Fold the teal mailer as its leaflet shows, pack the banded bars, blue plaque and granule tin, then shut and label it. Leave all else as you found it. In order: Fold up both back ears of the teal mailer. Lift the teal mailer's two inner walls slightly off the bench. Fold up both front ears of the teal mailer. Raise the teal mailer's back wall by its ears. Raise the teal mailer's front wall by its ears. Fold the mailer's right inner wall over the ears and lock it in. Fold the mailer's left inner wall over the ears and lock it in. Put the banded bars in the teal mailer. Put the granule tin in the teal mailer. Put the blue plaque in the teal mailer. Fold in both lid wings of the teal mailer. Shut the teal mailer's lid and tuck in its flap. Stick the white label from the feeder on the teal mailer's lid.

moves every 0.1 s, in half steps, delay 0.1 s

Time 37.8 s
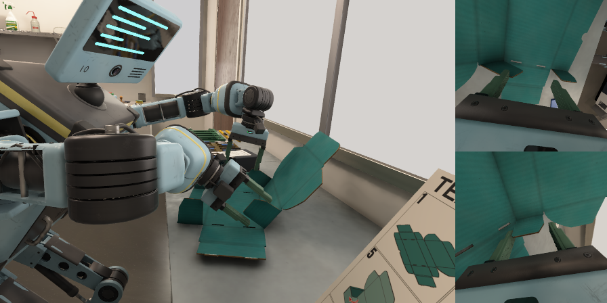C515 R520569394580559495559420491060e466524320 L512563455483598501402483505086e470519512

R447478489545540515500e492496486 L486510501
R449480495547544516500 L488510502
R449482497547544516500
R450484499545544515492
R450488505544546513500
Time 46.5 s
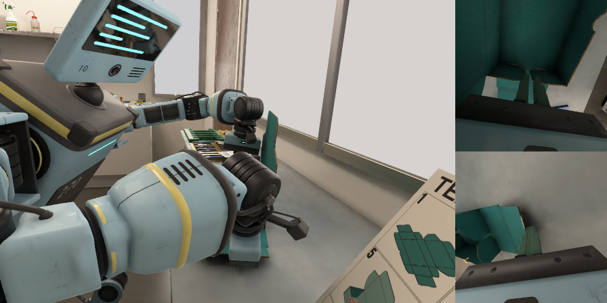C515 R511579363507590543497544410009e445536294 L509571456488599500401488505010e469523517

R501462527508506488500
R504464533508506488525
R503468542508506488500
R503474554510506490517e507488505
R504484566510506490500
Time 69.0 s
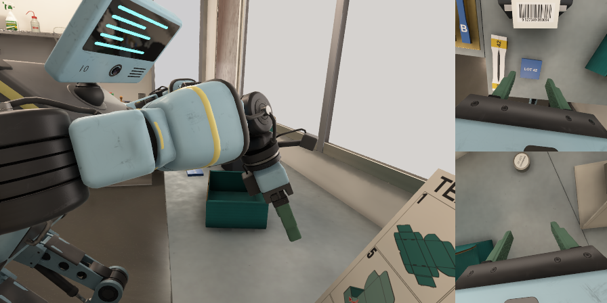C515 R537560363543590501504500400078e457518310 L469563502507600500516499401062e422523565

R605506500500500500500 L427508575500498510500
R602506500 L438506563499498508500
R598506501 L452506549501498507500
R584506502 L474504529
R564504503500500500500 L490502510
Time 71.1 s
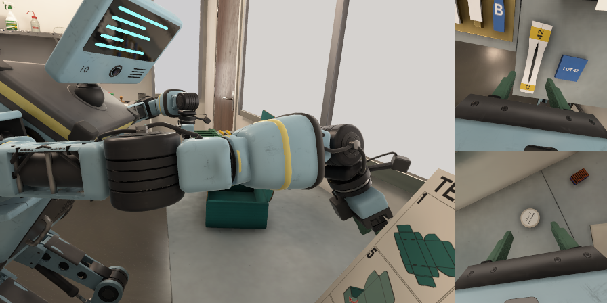C515 R578570363557582501504499400078e474528336 L464577519499600500520500402062e406533570

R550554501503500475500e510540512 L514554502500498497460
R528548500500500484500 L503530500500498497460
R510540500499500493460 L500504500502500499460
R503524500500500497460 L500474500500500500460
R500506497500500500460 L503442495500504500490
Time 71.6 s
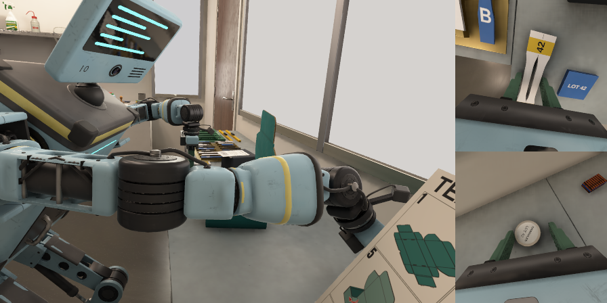C515 R585581363567574502504499400055e475535338 L465582519500600500521500402038e407534570

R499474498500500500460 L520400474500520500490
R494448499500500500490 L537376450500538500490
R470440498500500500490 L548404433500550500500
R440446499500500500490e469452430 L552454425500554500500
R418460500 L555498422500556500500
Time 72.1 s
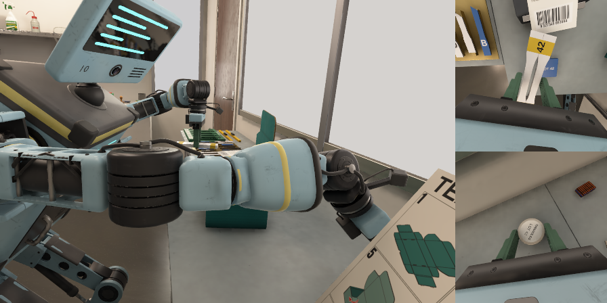C515 R579570363567574502504499400052e472528330 L475559506500600500486500401037e426523563

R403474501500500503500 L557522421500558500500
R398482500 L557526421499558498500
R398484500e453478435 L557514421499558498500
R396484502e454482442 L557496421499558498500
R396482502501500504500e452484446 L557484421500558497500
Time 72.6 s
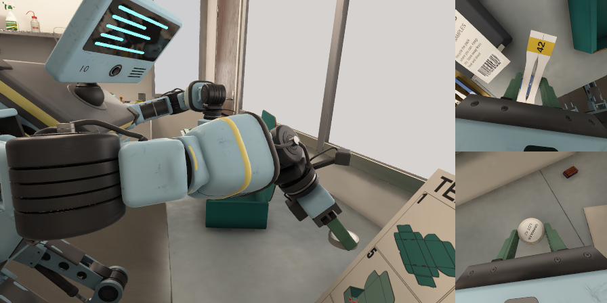C515 R552564364567574502504499400052e459521310 L490563484499600500437499422037e448521548

R398482500e454490452 L550482416500556497500
R398482500e452488456 L542486409500554500500
R399484502e455494460 L529494402500548500500
R404484503e459492469 L515498398499542498500
R419486501 L508502396499538498500
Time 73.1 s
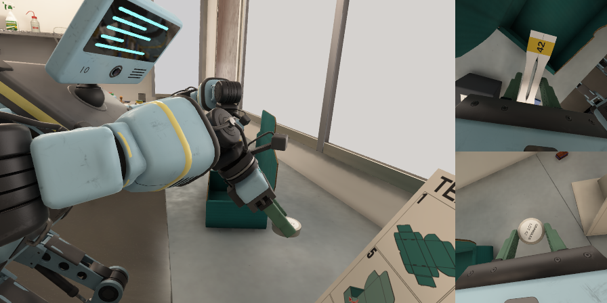C515 R525559364566575502504499400052e446519299 L500560459500600500408500460037e464518526

R434492502500500503500 L506508395500536500500e538496413
R464494500 L507506397499536498500e531494414
R487498500 L506506403499534498500e525496416
L504506419500528500500
L503502436499522498500
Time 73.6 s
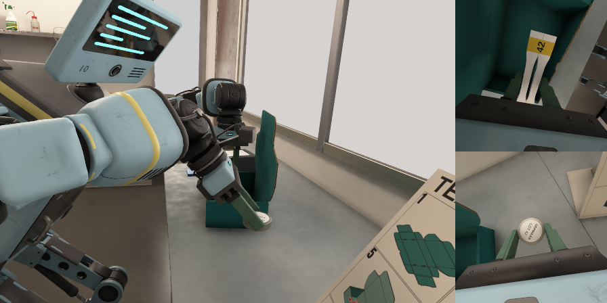C515 R516557364565576502504499400052e442518296 L502562432500600500400500491037e472518503

L501502463499512498500
hold
hold
hold
L500526500
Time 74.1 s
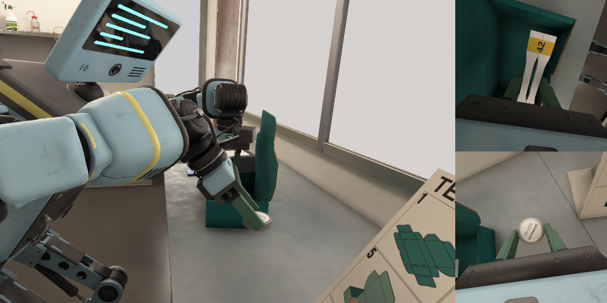C515 R516557364565576502504499400052e442518296 L502562428500600500400500496037e473518499

L500554500
L500576500
L501580502e507540505
L500570500e504530505
L500552500500500500511
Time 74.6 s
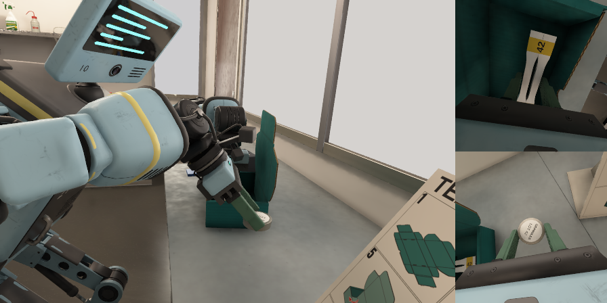C515 R516558364565576502504499400052e442518296 L502580428500600500400500496037e474527501

L499528498
hold
hold
L500494500
L500470500
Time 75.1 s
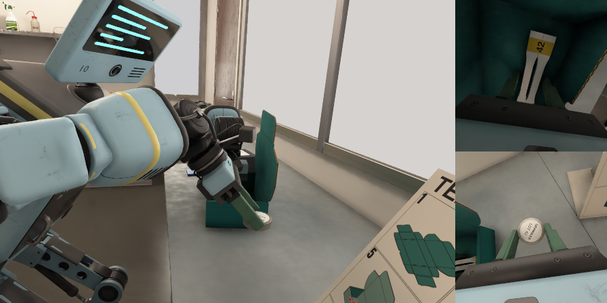C515 R516557364565576502504499400052e442518296 L502583428500600500400500496048e474529501

L500442500
L500416503500498500500
Re499500498 L499406511500492500535e491448502
L499420537500474500500e486454527
L496448562500454500500e483468549
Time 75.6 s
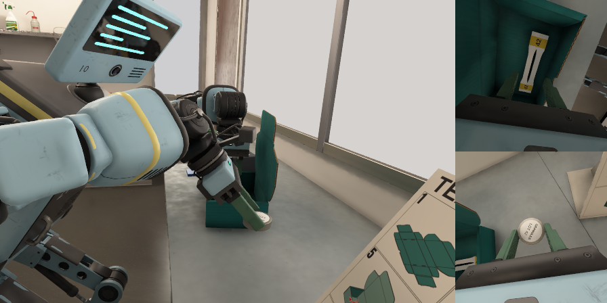C515 R516557364565576502504499400052e442518296 L502563431501600500401501487067e472519503

L497476579501444502500e480486568
L497492582501440502500e477494573
L496502581500440500500e475500571
L497500579500440500500e473500568
L497500579500440500500e469498566
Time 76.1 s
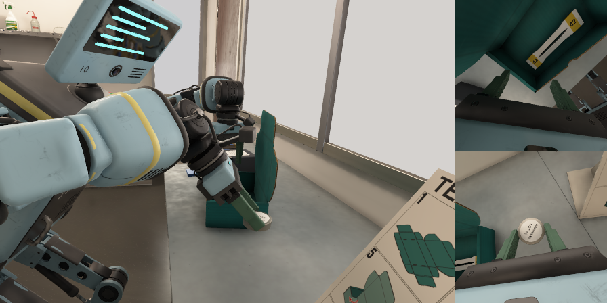C515 R516557364565576502504499400052e442518296 L501560453501600500422500437083e466517522

L493500580501440502500
L477504580500440503500
L461504575500440500500
L436506567500444500500
L417508559501450502500e440498569
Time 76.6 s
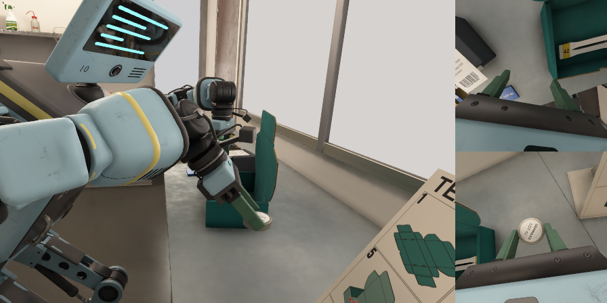C515 R516557364565576502504499400052e442518296 L492561473501600500467500406083e454518540

L409510556501452502500
L406510553500452500500
L406512553498454501500
L411510552500456503500
L426508542501462502500
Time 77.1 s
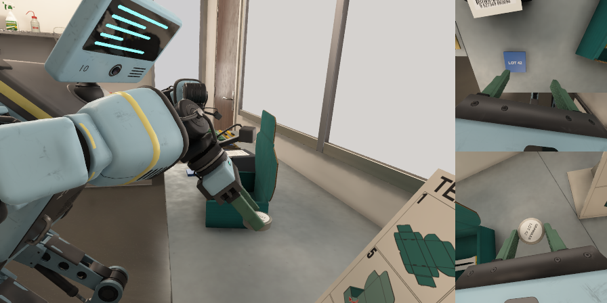C515 R516557364565576502504499400052e442518296 L467563488501600499511499401083e435520558

L443506531501472502500
L470504517501486502500
L489502506
hold
hold
L520520509502498493500
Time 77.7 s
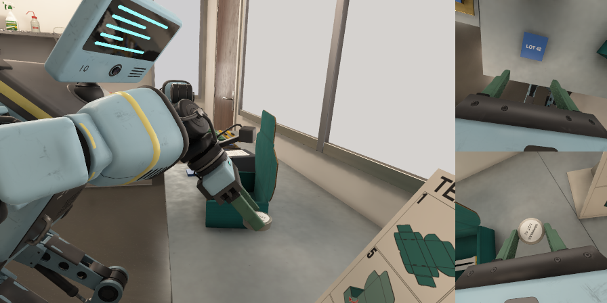C515 R516557364565576502504499400052e442518296 L460564492501600500524500403083e428522562

L541542519503498485500e491516508
L554562523504498479500e489522509
L556568524505498478500
L538566518503498485500
L518554509502500493460
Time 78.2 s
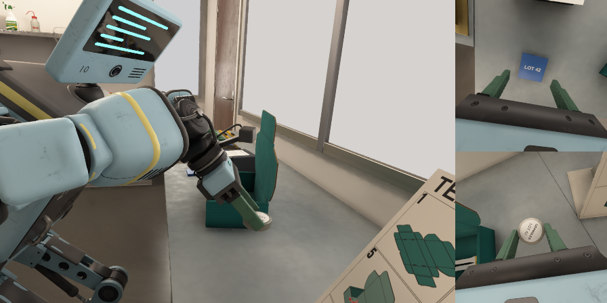C515 R516557364565576502504499400052e442518296 L471578497515599504525500403083e426528564

L506532501502500496460
L502510499500500497460
L500502500500500500460
L500500500500500500490
L500500500500500500490
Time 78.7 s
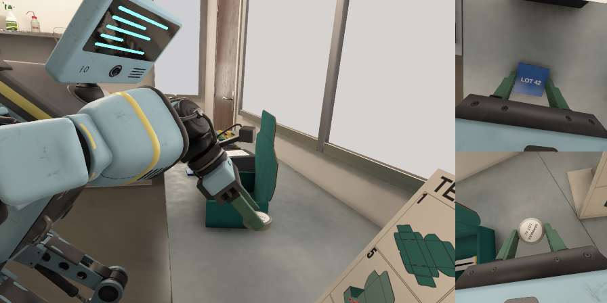C515 R516557364565576502504499400052e442518296 L472584498517598504525500403059e426530564

L500494500500500500490
L502468499
L507442497
L532434476500504500500e535462477
L562438455500508500500
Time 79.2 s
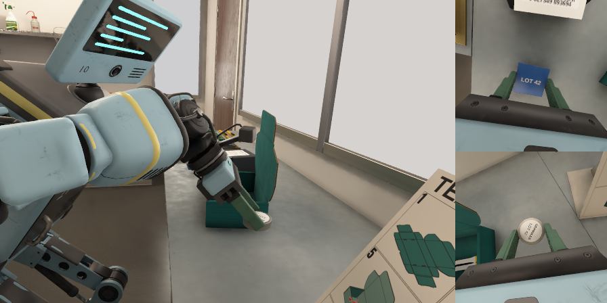C515 R516557364565576502504499400052e442518296 L475574496517598504524500403059e429526562

L582450442500510497500
L588462437500510497500
L589466436500512497500
L590468433500512497500e569474429
L585472427500512497500e564472423
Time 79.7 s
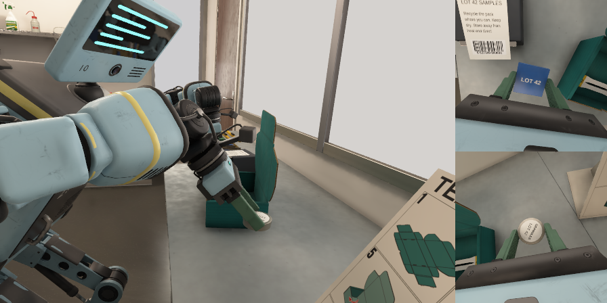C515 R516557364565576502504499400052e443518296 L498563479518598503514500401059e450517545

L577476420500510497500
L561488407499508496500
L545500397499508496500
L536506391500508497500e547494405
L531508395499506498500e538494407
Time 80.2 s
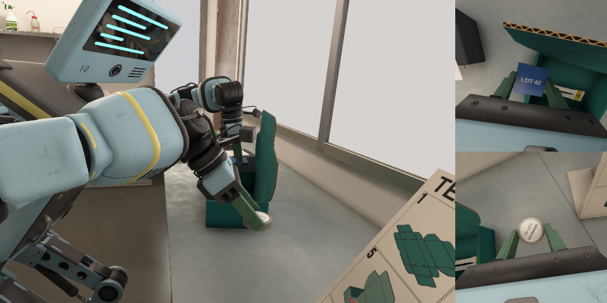C515 R516557364565576502504499400052e443518296 L513560453520598501506500400059e466514520

L524508412499504498500
L518506434499504498500
L511502463
hold
hold
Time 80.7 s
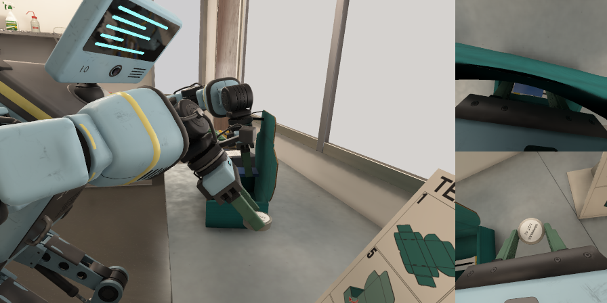C515 R516557364565576502504499400052e443518296 L517561438521598500504500400059e470514507

hold
L501526502
L501554504
L502576506e506530508
L501580502
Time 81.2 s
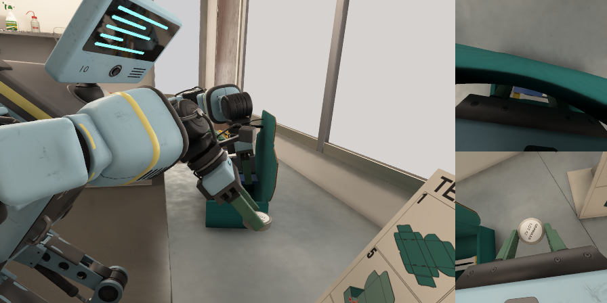C515 R516557364565576502504499400052e442518296 L518571439521598500504500400059e471519508

L500570500
R499500506 L500552500500500500512
R497500528501500502500 L500528500
R494498553501500504500 L500504500
R493498577499502506500 L500472500
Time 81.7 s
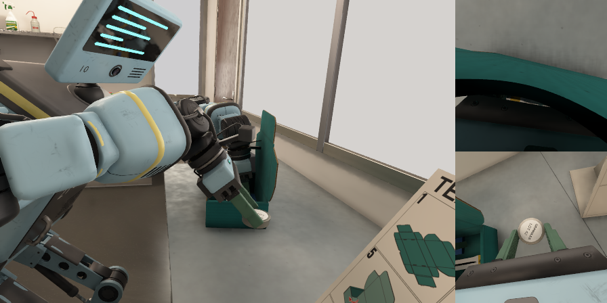C515 R516557370564577502504500400052e446517299 L518583439521598500504500400071e472525509

R493498596499502506500 L498444501
R495498602499500506500e564470582 L498418501502502499500
R496498603e558470587 L496406508502502499495
R503500603500500503500e553474591 L488410530504506492500
R512502604e550486594 L481426559506512485500
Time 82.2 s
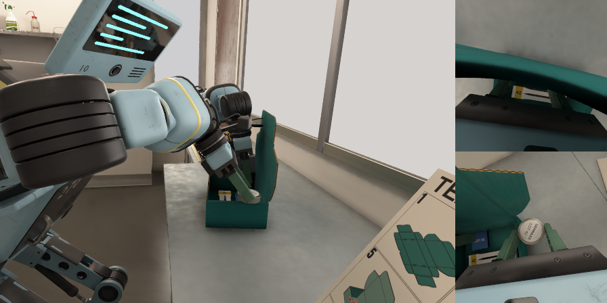C515 R515557396560580501503499400052e463510321 L517562442523597501501501400066e469514511

R514502604e545494597 L476444581509518480500
R514508600e537496594 L472462592511520476500e450478594
R510534576 L471470595511520476500e443486598
R506562552 L474470595513522474500e437496594
R503584523 L491476594515524470500e435510591
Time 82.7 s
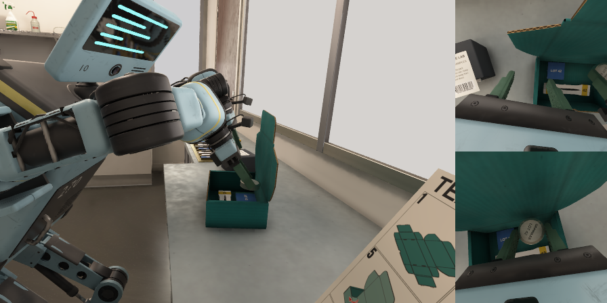C515 R518565419560580501503499400052e472511343 L510551466545589504484512402066e455510535

R502586506 L507480592513526469500e433520585
R500572500 L517486579511524473500e440522569
R497552500500500500513 L518492557511518478500
R499528498 L512496531507510487500
hold
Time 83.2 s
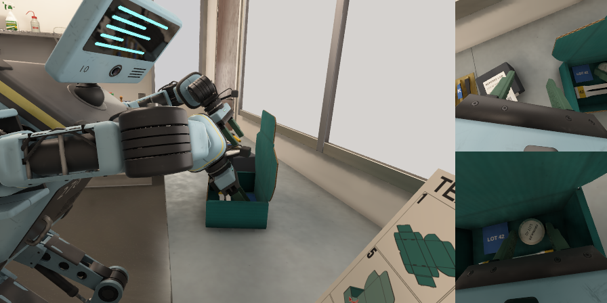C515 R518581420560580501503499400065e475520345 L513547484564576502471527408066e442515551

hold
R500494500
R500470500
R500440500
R499414498e485454491
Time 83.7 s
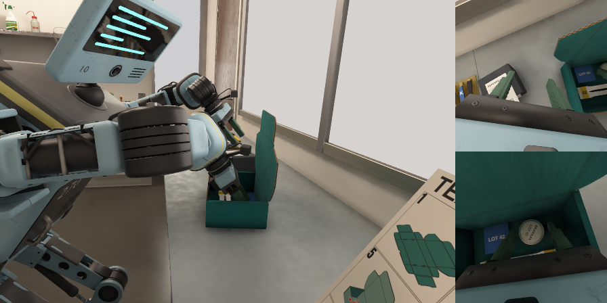C515 R518575420560580501503499400065e474517344 L513547484565576502471527408066e442515551

R498400488499498498500e479442486
R493408462494492499500
R486428432489486499500
R480448408487484497500
R479460401485482497500
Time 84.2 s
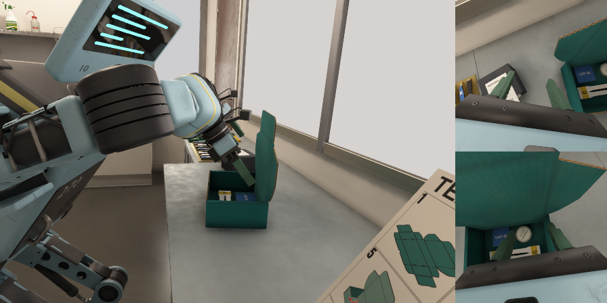C515 R515553407561579502512493401065e466506330 L513547484565576502471527408066e442515551

R484466400482478497500e455516406
R493470405479474496500e453518417
R510478433478474495500
R522486467479476496500
R517494489486484498500
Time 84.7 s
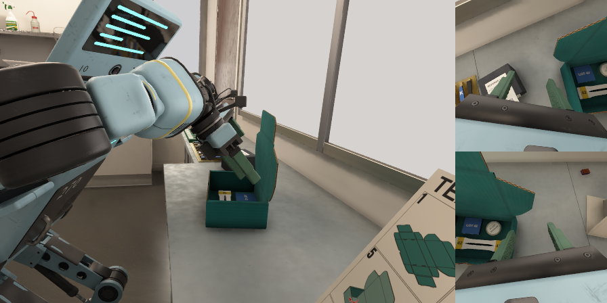C515 R515546387564577502533474409065e456509313 L513547484565576502471527408066e442515551

R507500497
hold
hold
R518502509497498500509 L517502476503502500508
R535504518496494501500 L535502448504506502500
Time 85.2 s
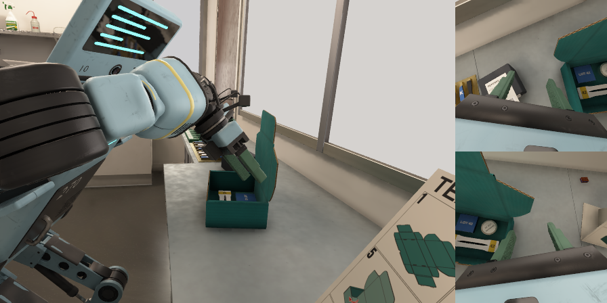C515 R517546387564577501536471411072e457509313 L514547482565576502470528409073e443514550

R550506524494492499500 L549504430506508501500
R553506527494492499500 L552504425507508499500
R541504529494494499500 L543504432
R525500528 L530502448503502500500e532486451
R508498522 L513500469502502499500
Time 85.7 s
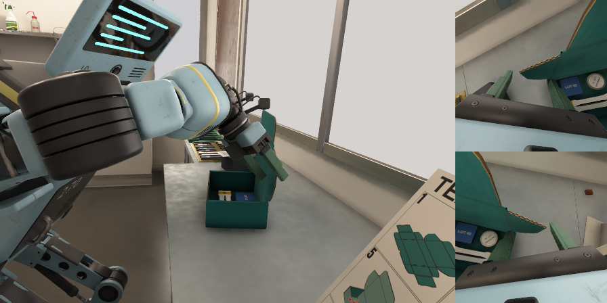C515 R529547394564577501541467415074e463510322 L526548464564577503465532412074e457511533

R497498515502500499492 L499498483499500498492
R489498509507506499500 L490496490494494499500
R483496511511512501482e497490503 L486494489487488500482
R479494512515518506500 L482492487484482505500
R475496520517516512479 L475494479483484511480
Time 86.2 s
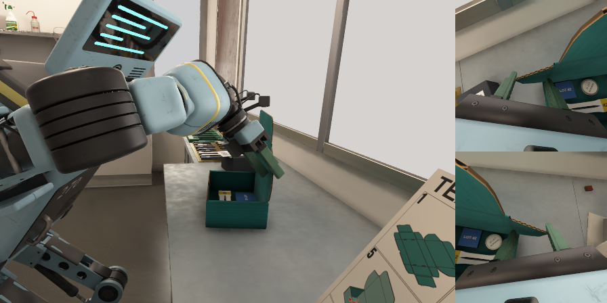C515 R526546395563577501532475409055e463508323 L523547463563578503474524406054e458511532

R474498516515518516500 L475496482484484513500
R475500510513518516488 L474500487486482514488
R474498516513518516500 L473500483485482517500
R474500521512520518491 L473500476487482518492
R476500527511520520500 L479500471487480518500
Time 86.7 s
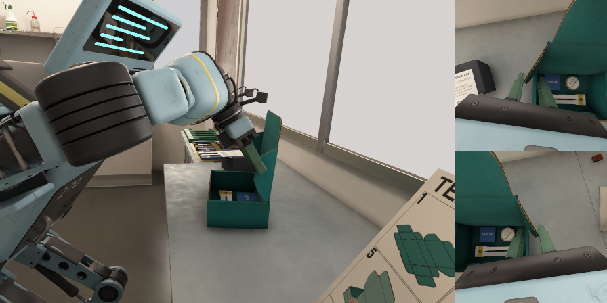C515 R519545399551586501518490402020e465507327 L516546458552586502488509401021e459509529

R481500528511520520492 L485500471489480519491
R490500523510520515500 L491498476490482516500
R495500517508518509500 L496500483490482510500
R499500506504518505500 L499500496495482504500e503492487
R502500496501516502487 L501502504498484501488
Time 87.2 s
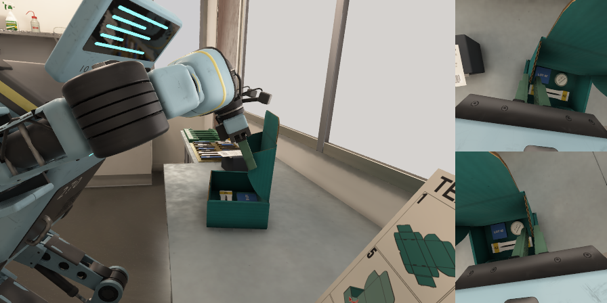C515 R516545404541591500501499400012e467506333 L514546453541591502506500400012e462508523

R502500493500510500500 L501500507500490500500
hold
L501500502
R499502498 L498502501
R489506499500500490500e493494488 L490506500500498490500
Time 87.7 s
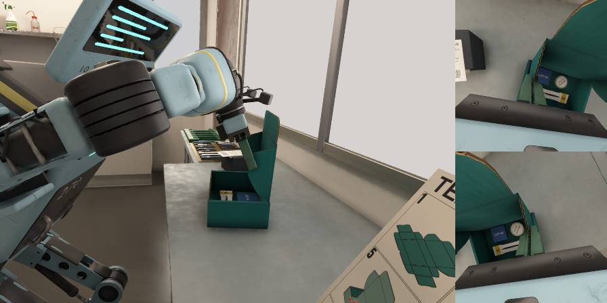C515 R517545404541591499497500400002e467506333 L514546454541591504510500401002e462508523

R479514499501500479500e487492477 L480514501499498480500
R470522498500500472500 L472522500500500472500
R469530497501502466500 L469530500501500466500
R469538497501502463500 L470536501501498463500
R472542497501500463500 L472542500501498463500
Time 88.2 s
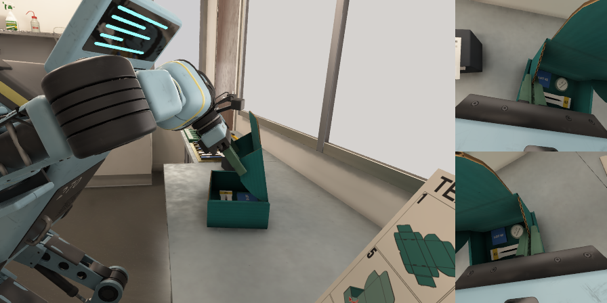C515 R510550403567575500497502400002e464506327 L507551454566575504510497400002e460509528

R475546497502500465500 L477546500501498463500e509518495
R480548498502500465500 L481548502501498466500e514522489
R486548498502500468500 L486548501502500468500e519526485
R492546499503500472500 L493544501502500470519e521528478
R494532499503500485500 L497528500501498482500
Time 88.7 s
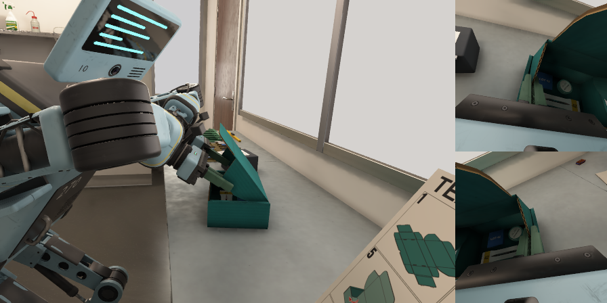C515 R504561403588547501499504400003e468513329 L502562454588548504508495400012e463515526

R499516498502500496500 L499510498
hold
L496498501501500504500
L477490500505506519500
L456482500508510532500
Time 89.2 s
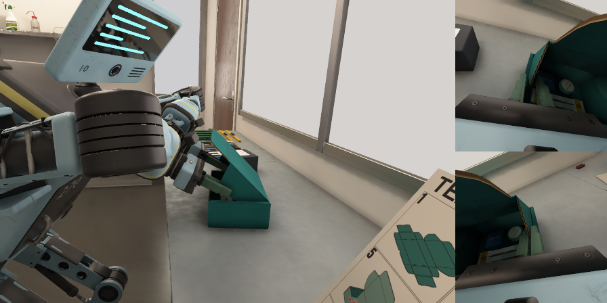C515 R504562403590544502499505400002e469514330 L500563454586550504507496400022e463515526

L446480500506508536500
L450484505502504534500e478470518
L469488525499500524500
L487490551500500516500
L502492576499500518500
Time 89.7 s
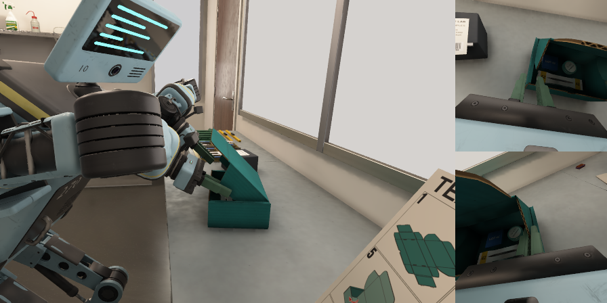C515 R504562403590544502500505400002e469514330 L490558459571570502503500400022e456510535

L510484582500500526492
L512456557499498534500e458508550
L512424521498500542500e490486503
L511410501498500545500e507466477
L508408494498500545500
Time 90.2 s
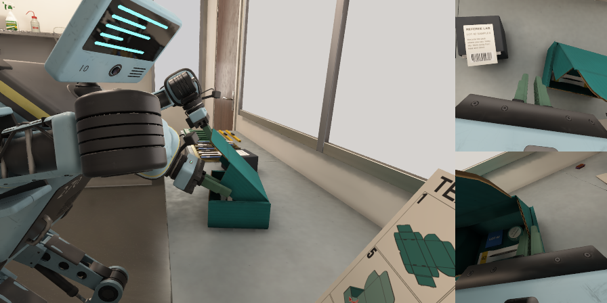C515 R504562403590545502499505400002e469514330 L493544471545589501504500400014e447509544

L506412479500500544500
L507422461500502541500
L506450434500500531500
L504478412499500521500e539470412
L502496403500500513500e533476414
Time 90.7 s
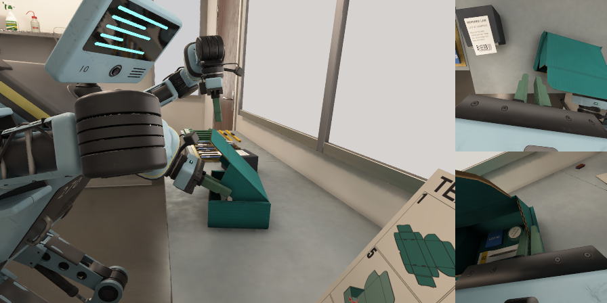C515 R504562403590545502499505400002e469514330 L494527458513599500503500400014e457499524

L501502409500500510500
L501504425
L500502443498500504500
L500500469
hold
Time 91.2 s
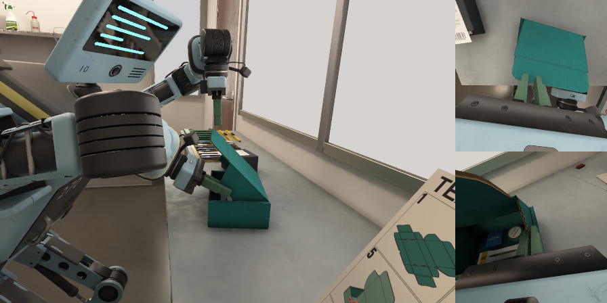C515 R504562403590545502500505400002e469514330 L494528440507600500503500400014e462497509

L502502499500500500500
hold
L500504500500500500486
L501514502
L504528502
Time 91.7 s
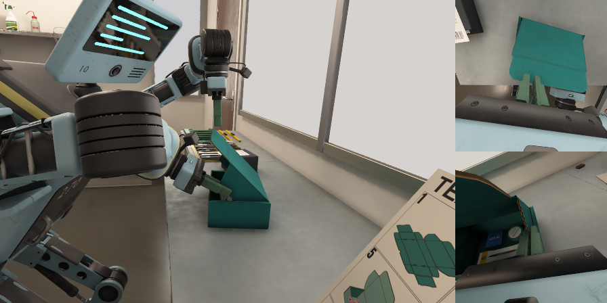C515 R504562403590545502500505400002e469514330 L494529440507600500503500400000e463498509

L507534502
R500504500500500503520 L504532502
L503520500500502500500
hold
hold
